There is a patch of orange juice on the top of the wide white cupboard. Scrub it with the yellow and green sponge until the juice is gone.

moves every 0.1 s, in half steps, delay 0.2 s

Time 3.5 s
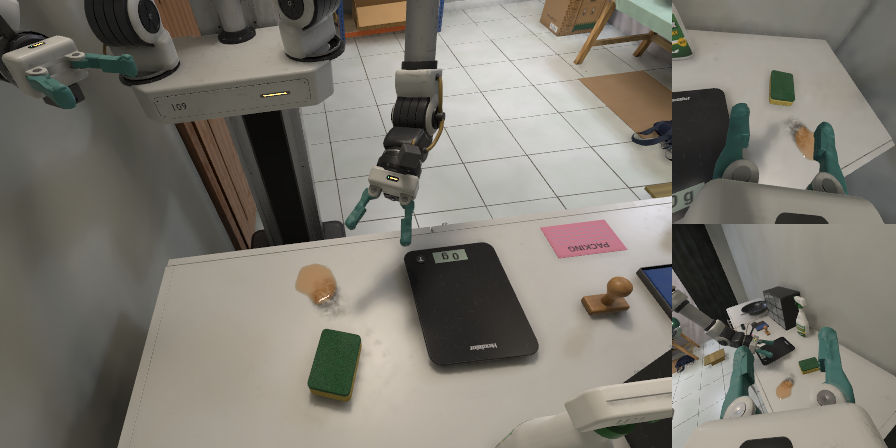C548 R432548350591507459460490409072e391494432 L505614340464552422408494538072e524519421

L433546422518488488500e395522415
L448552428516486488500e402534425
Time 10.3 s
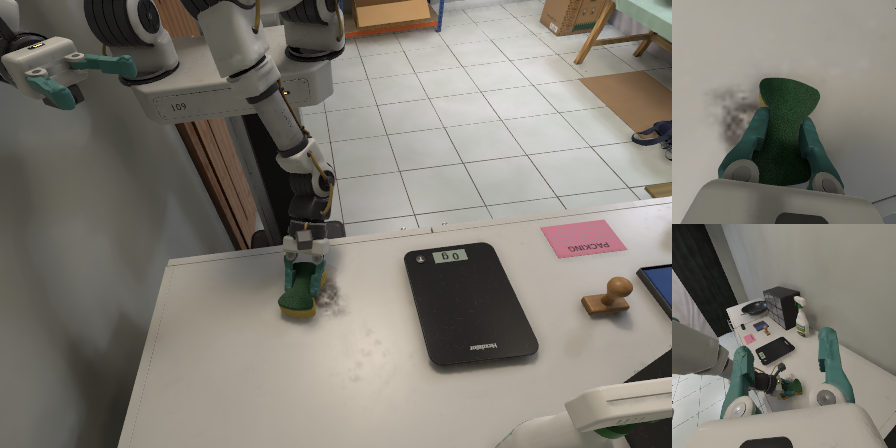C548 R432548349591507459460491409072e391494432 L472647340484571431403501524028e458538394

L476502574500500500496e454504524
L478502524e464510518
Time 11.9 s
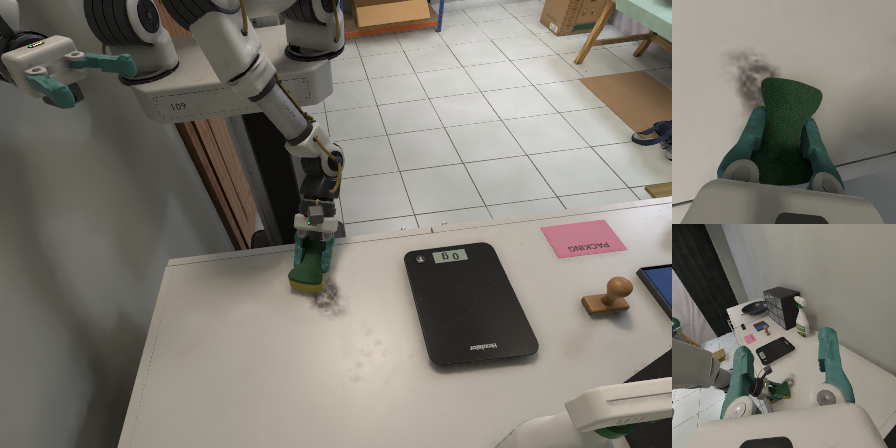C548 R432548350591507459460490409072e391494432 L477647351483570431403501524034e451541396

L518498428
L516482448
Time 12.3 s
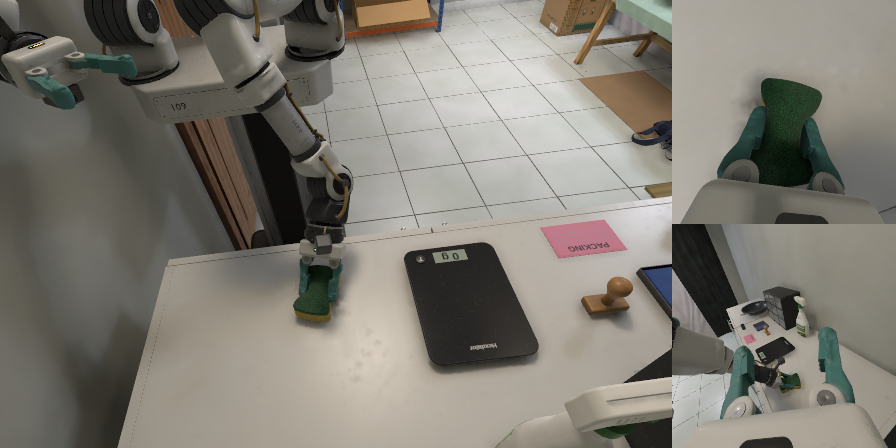C548 R432548349591507459460491409072e391494432 L481647335483571432403500525034e457542393

L514454446500500500508
L518466428
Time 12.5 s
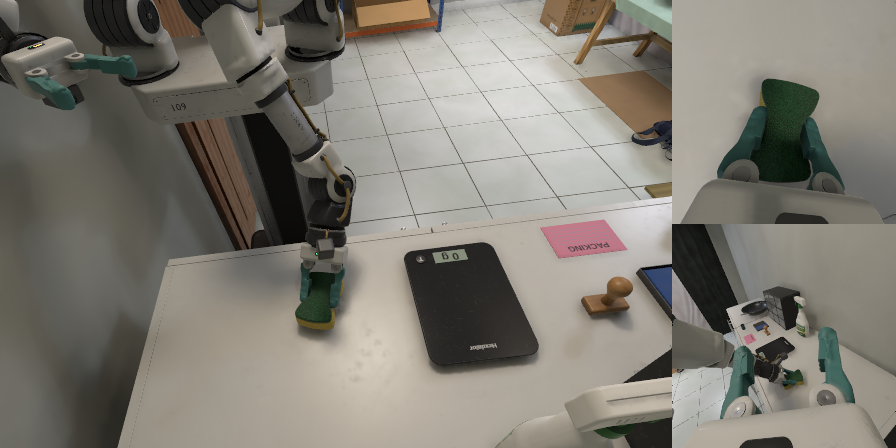C548 R432548349591507459460491409072e391494432 L482643331483571432403500524034e458540393

L521484416
L521500418500500502510e546530478
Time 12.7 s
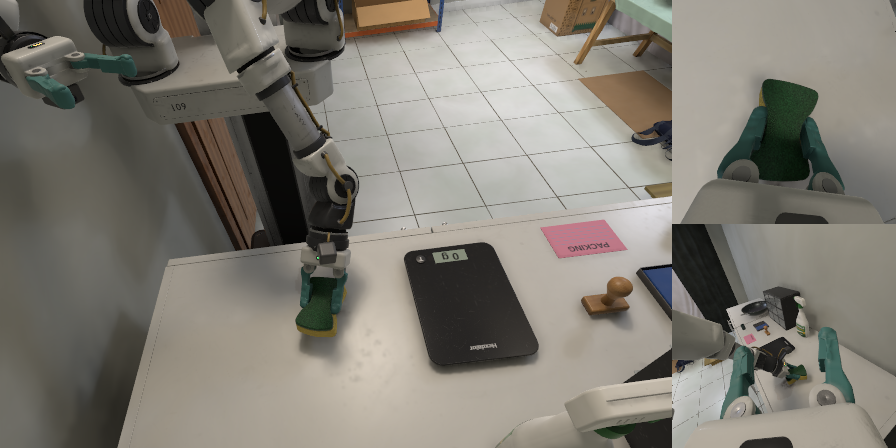C548 R432548350591507459460491409072e391494432 L483639325483571432403500525033e460538393

L518508430500498502497e544536478
L514514446498498500490
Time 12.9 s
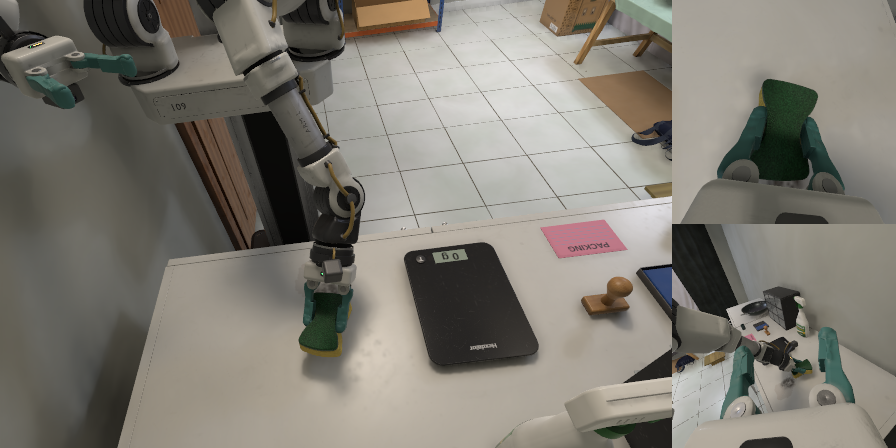C548 R432548350591507459460491409072e391494432 L485638316483571432403500525042e464539392

L510516462498500500500
L504512482
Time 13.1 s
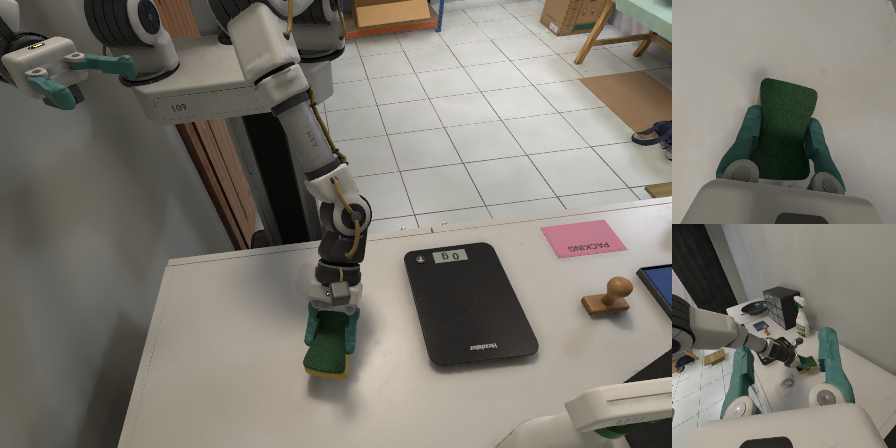C548 R432548349591507459460491409072e391495432 L487639309483571432403499524045e469542389

L502504496
L500500502500500500493
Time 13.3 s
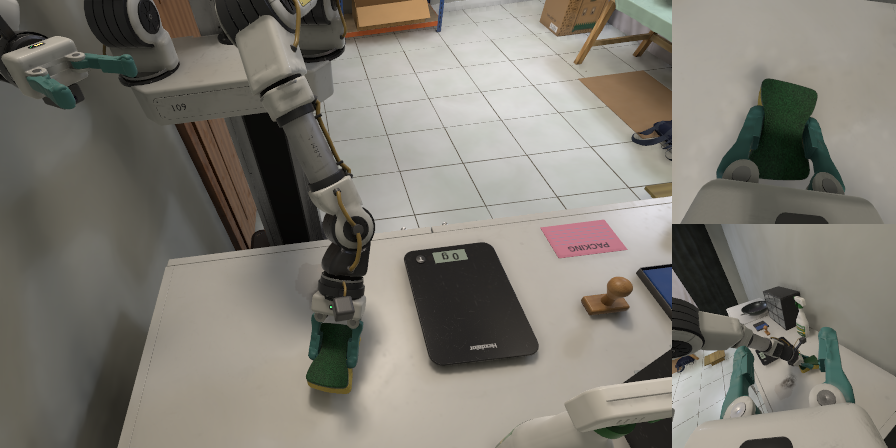C548 R432548350591507459460491409072e391495432 L488641305483571432403500524037e471546388

hold
hold
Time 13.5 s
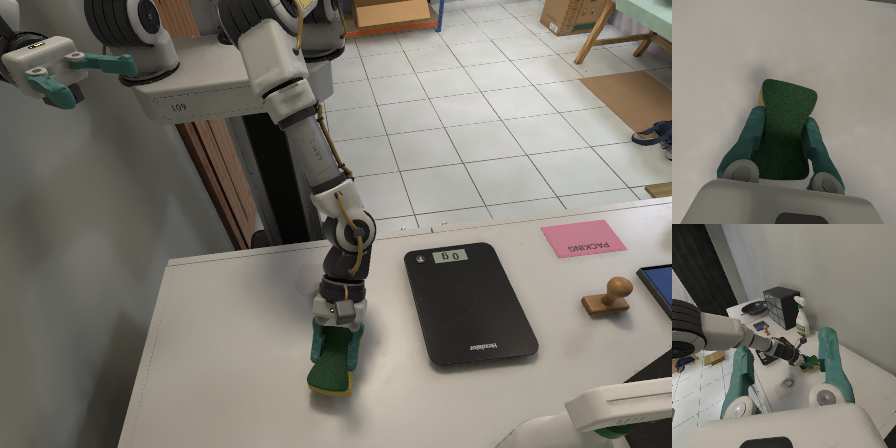C548 R432548350591507459460491409072e391495432 L488642305483571432403499524037e472547388

L498498502500500500504
L498498502500500500510
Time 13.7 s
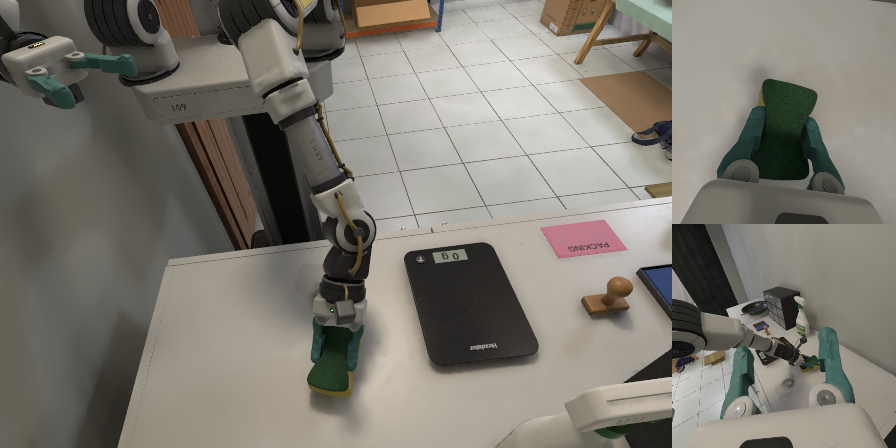C548 R432548350591507459460491409072e391495432 L488642305483571432403500524036e472547388

L500498502
hold
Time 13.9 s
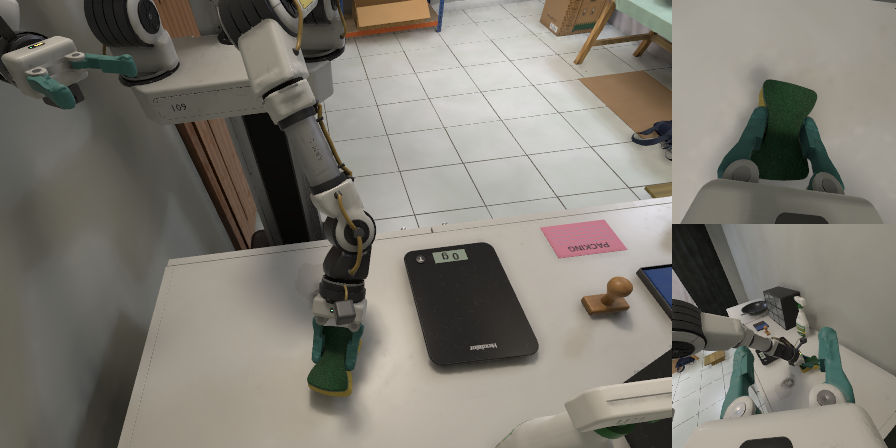C548 R432548349591507459460491409072e391495432 L488642305483571432403499524033e472547388

L500498502500500500496
L500498502500500500490
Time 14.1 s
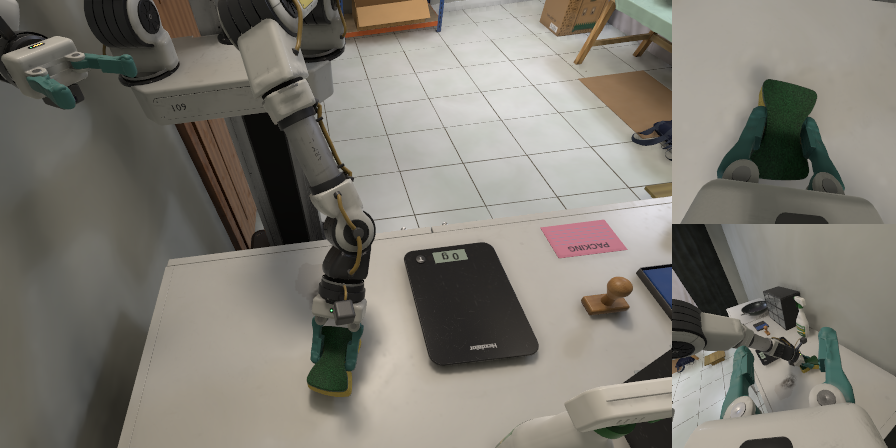C548 R432548349591507459460491409072e391495432 L488642305483571432403499524043e472547388

hold
L500502502498500500500
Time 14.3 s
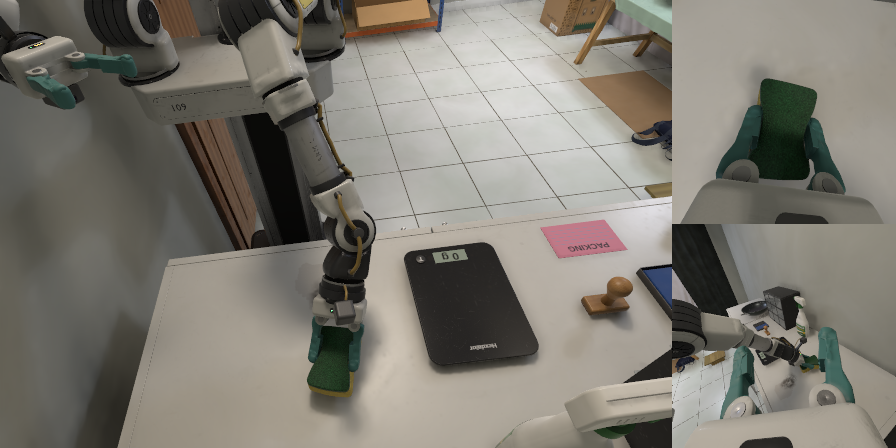C548 R432548350591507459460491409072e391495432 L488642305483571432403499524045e472547388

L500510502
L500514502498498500494
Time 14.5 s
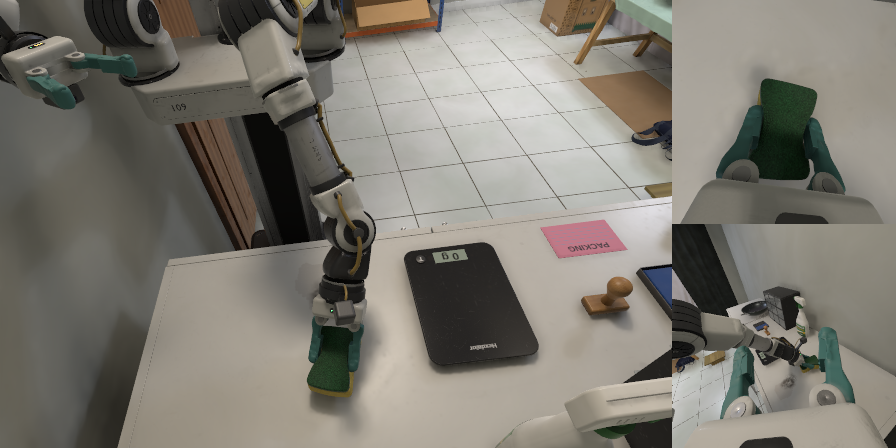C548 R432548349591507459460491409072e391495432 L488642305483571432403499524037e472547388

L500514502
L500510502498500500535
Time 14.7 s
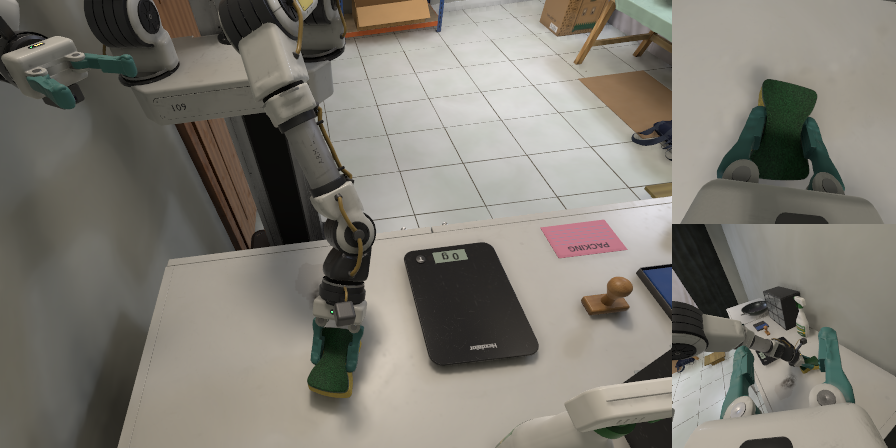C548 R432548350591507459460491409072e391495432 L488643305483571432403500524037e472548387

L500504502
hold
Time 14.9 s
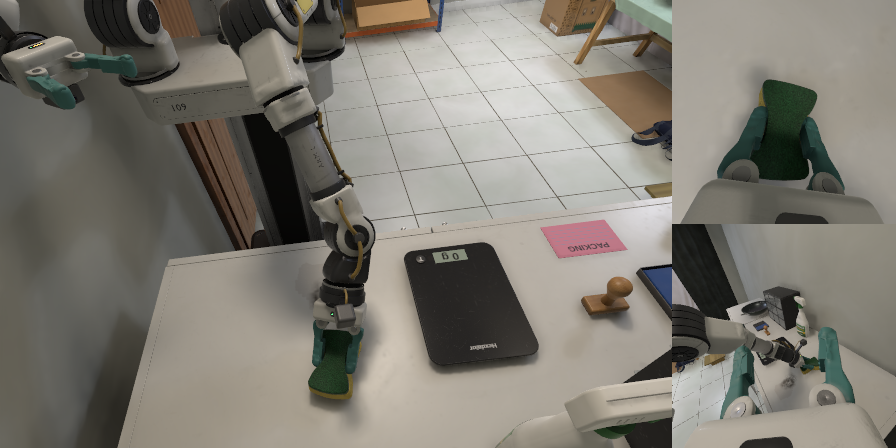C548 R432548349591507459460491409072e391495432 L488645305483571431403500524033e471550387

L500500502
hold
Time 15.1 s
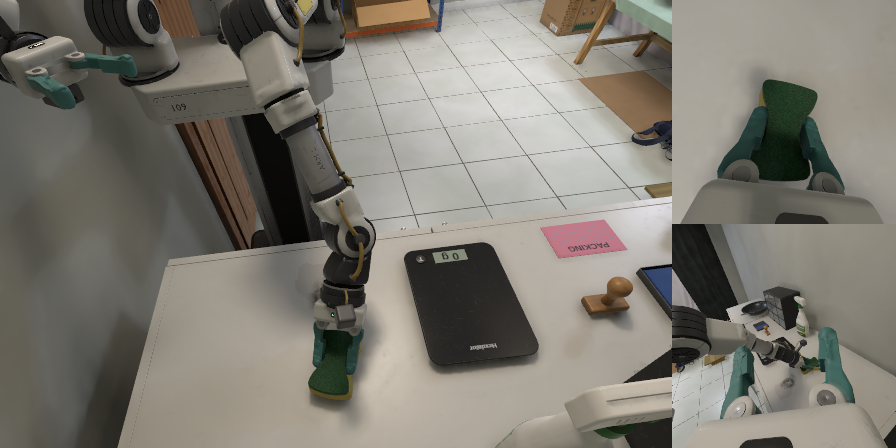C548 R432548350591507459460491409072e391495432 L488645305483570431403500524041e471551387

hold
hold
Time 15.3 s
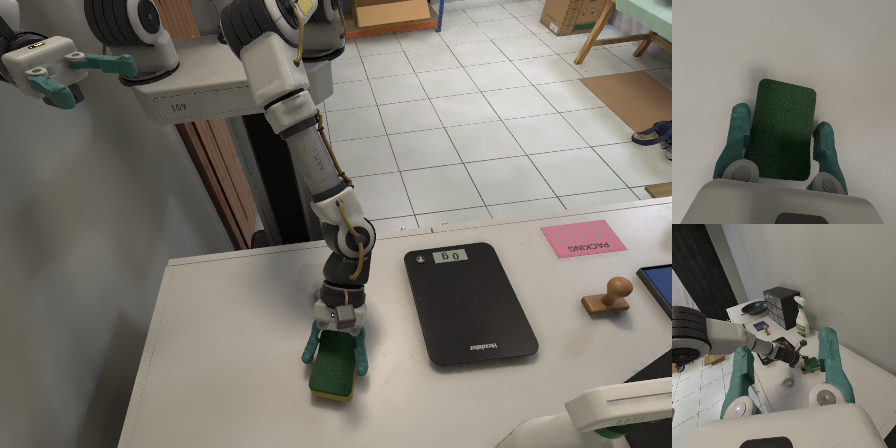C548 R432548350591507459460491409072e391495432 L488645305483570431403500524072e471551387

hold
hold
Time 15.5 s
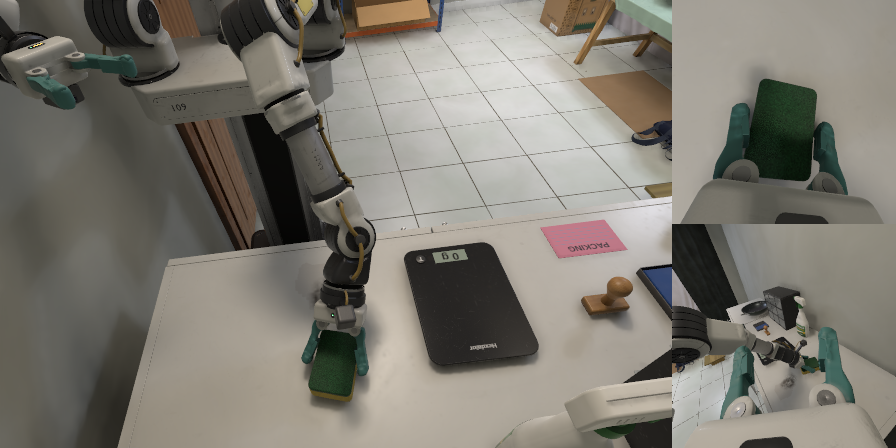C548 R432548349591507459460491409072e391495432 L488645305483570431403500524072e471551387

L502482508
L504464516
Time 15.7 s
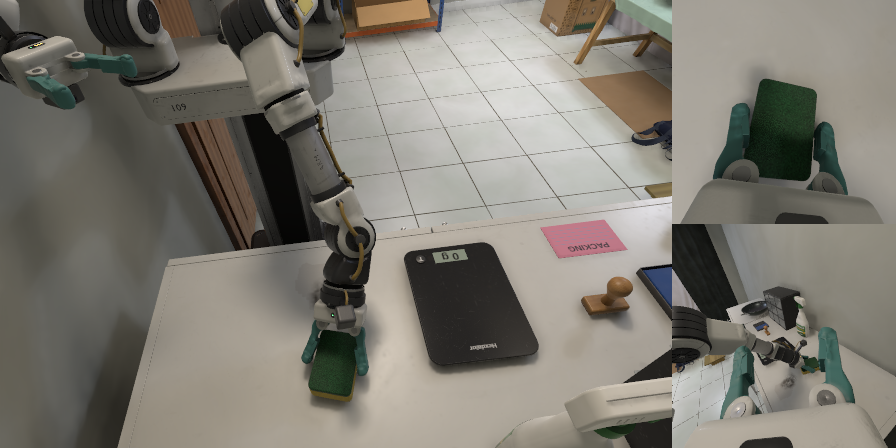C548 R432548350591507459460491409072e391495432 L488645305483570431403500524072e471551387

L504446526
L504438536
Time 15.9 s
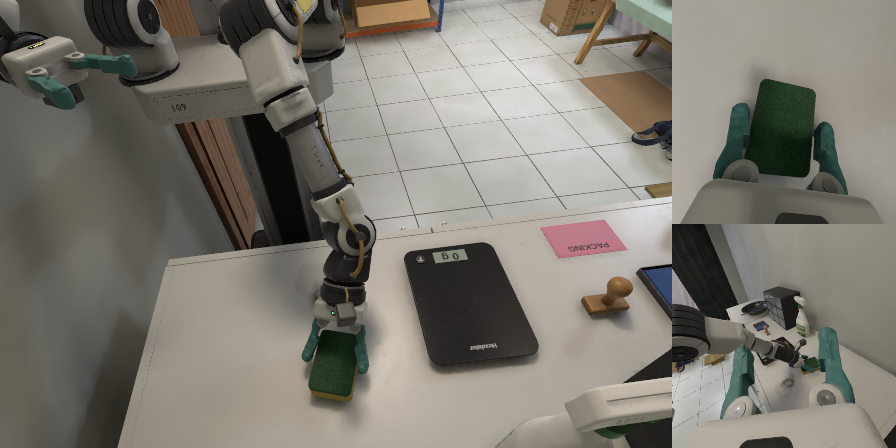C548 R432548349591507459460491409072e391495432 L489643305483570431403500524072e471550387

L502432550
L498432560
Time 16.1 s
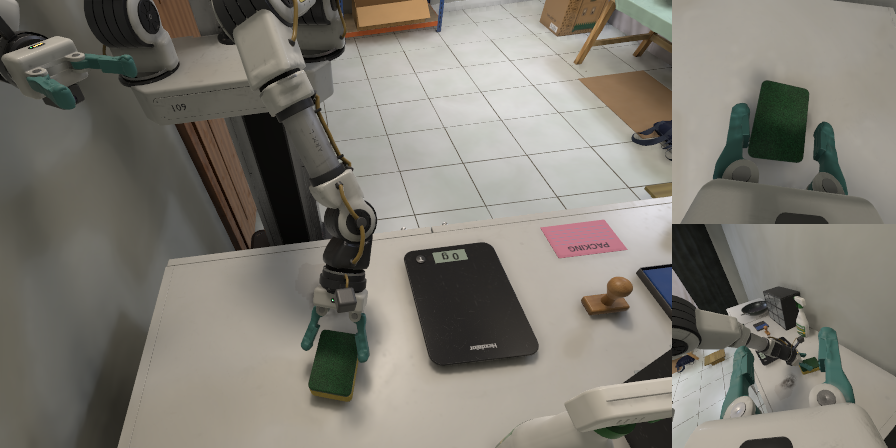C548 R432548349591507459460491409072e391495432 L489638308483570431403500524072e470545388

L496438564
L498446558
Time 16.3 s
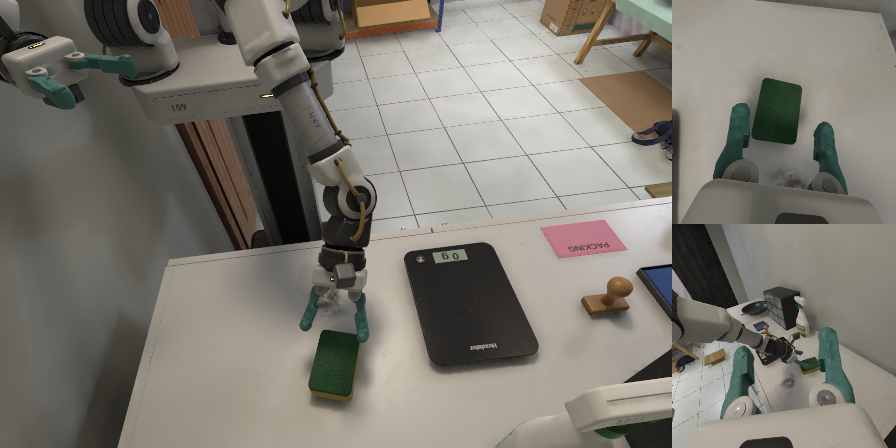C548 R432548350591507459460491409072e391495432 L489631314483570431403500524072e469537391

L498456548
L498466536
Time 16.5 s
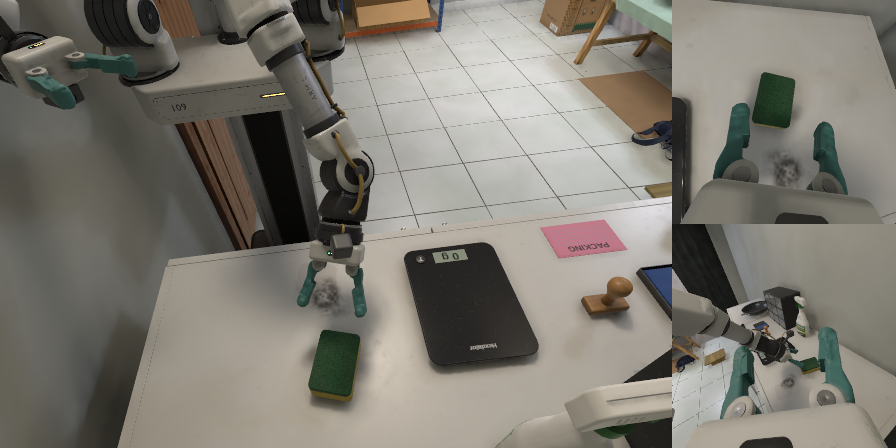C548 R432548350591507459460491409072e391495432 L489625320483570430403500524072e467530395

L498480522
L500492510
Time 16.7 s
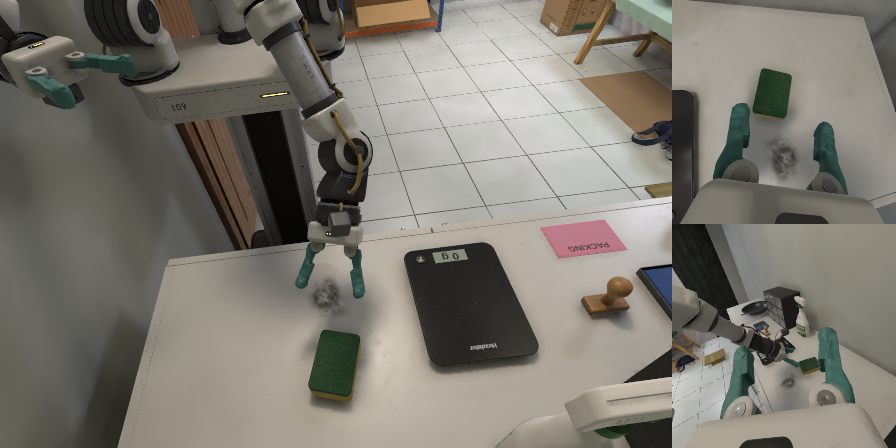C548 R432548350591507459460491409072e391495432 L488621324483570431403500524072e466524398

hold
hold
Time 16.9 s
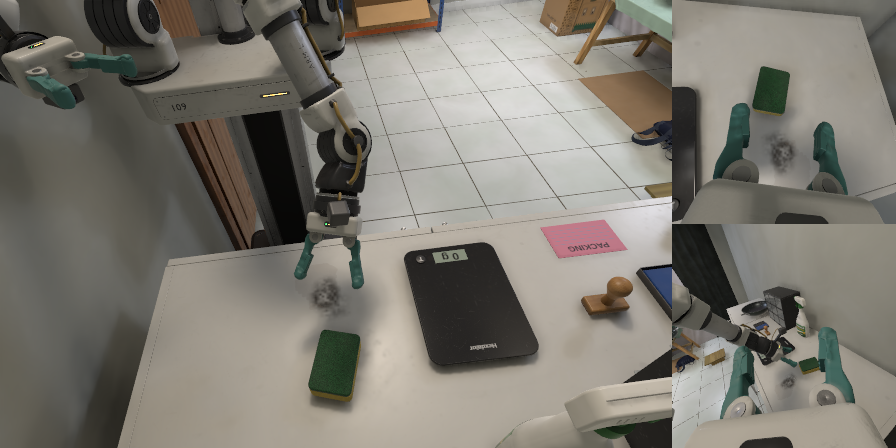C548 R432548350591507459460491409072e391495432 L488619326483570431403500524072e466522400

hold
hold
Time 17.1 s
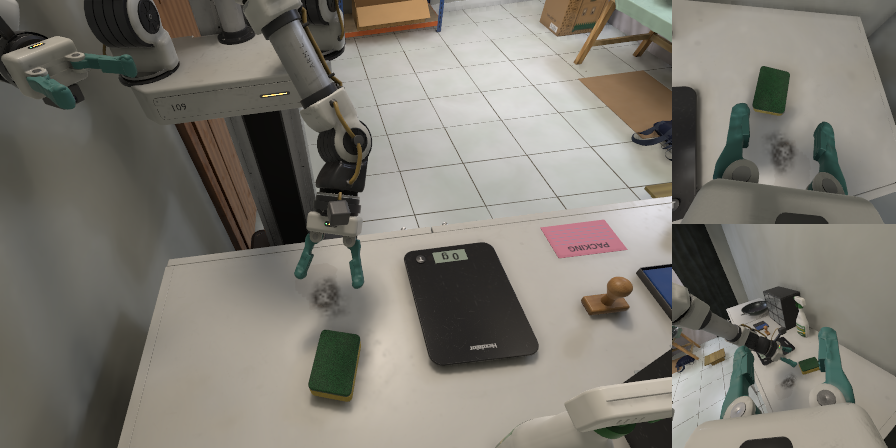C548 R432548349591507459460491409072e391495432 L488619326483570431403500524072e466521400

hold
hold
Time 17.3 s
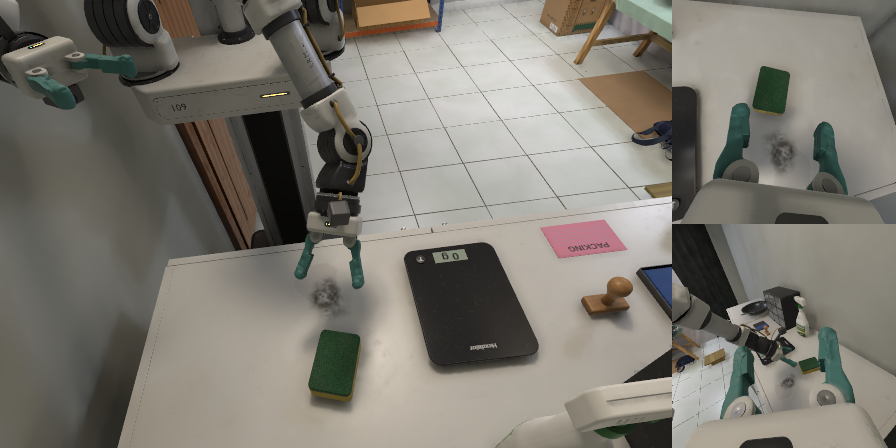C548 R432548349591507459460491409072e391495432 L488619326483570431403500524072e466521400

hold
hold
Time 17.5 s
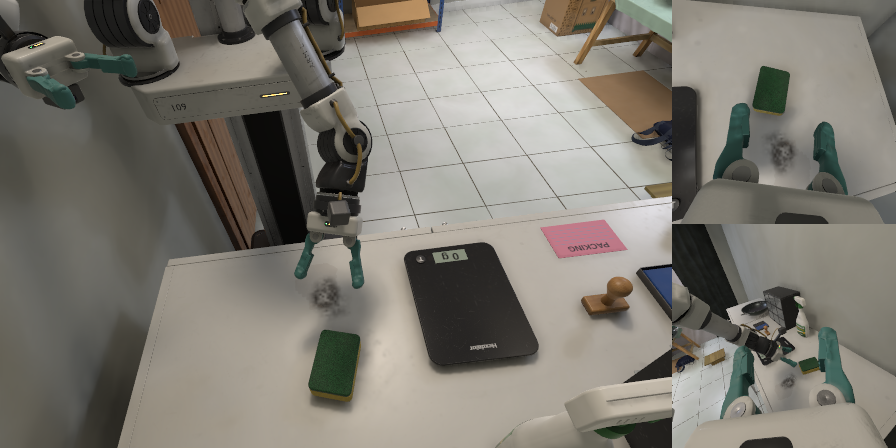C548 R432548350591507459460491409072e391495432 L488619326483570431403500524072e466521400

hold
hold
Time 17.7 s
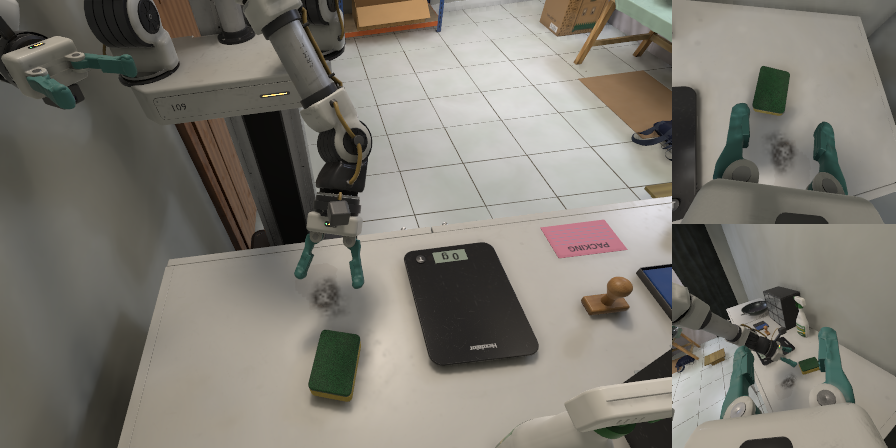C548 R432548350591507459460491409072e391495432 L488619326483570431403500524072e466521400

hold
hold
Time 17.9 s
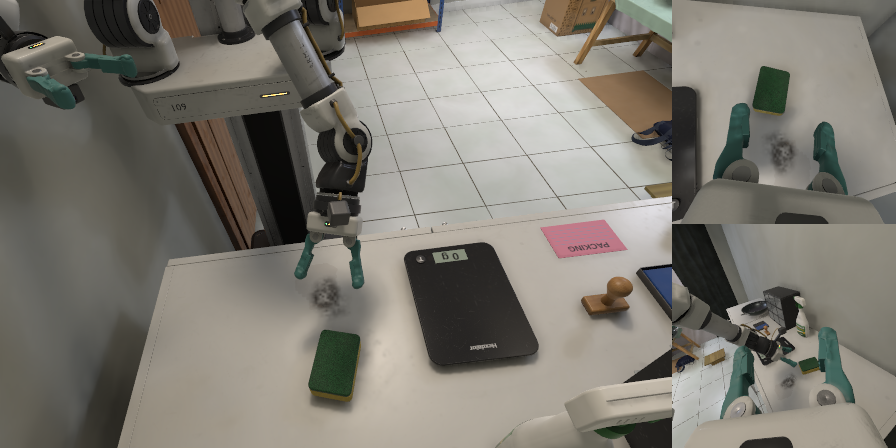C548 R432548350591507459460491409072e391495432 L488619326483570431403500524072e466521400

hold
hold
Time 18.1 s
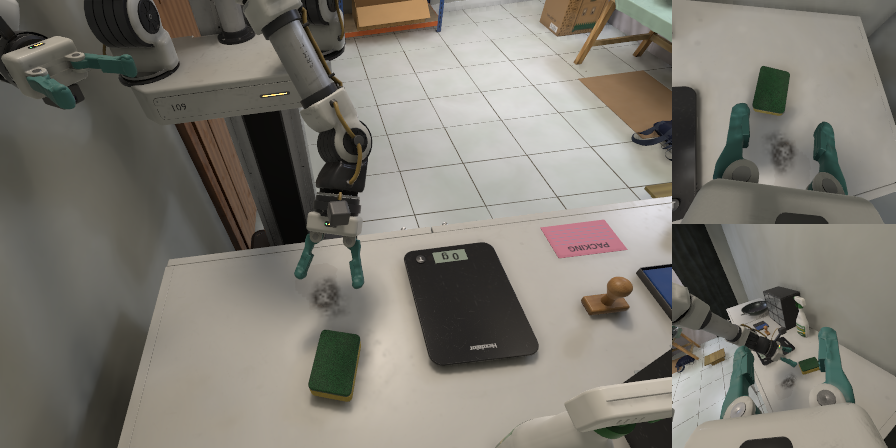C548 R432548350591507459460491409072e391495432 L488619326483570431403500524072e466521400

hold
hold
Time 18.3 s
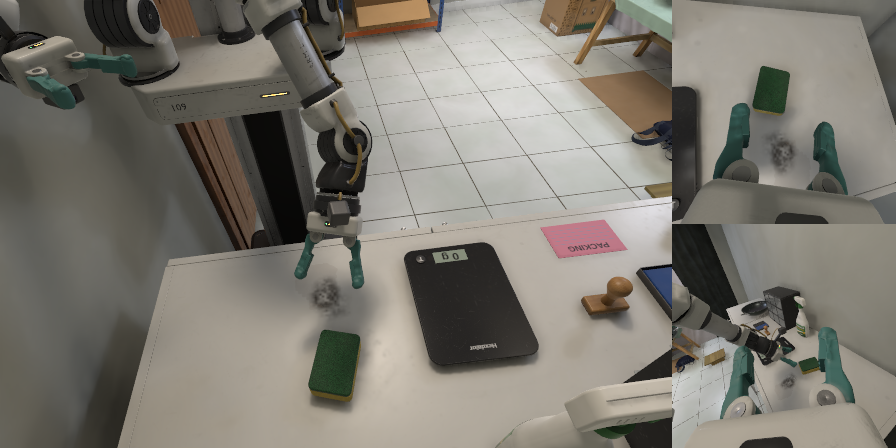C548 R432548350591507459460491409072e391495432 L488619326483570431403500524072e466521400

done
